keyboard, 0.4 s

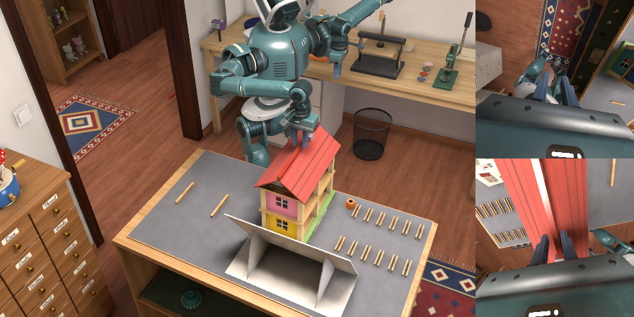R 145 1052 1300, 0 100 0, -87 0 49, 24. L 345 1064 1755, 1 100 0, -44 1 -90, 24. Base. Camera 1419, -4 65 76, 100 6 0

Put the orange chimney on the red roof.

R> a22 r29 w41
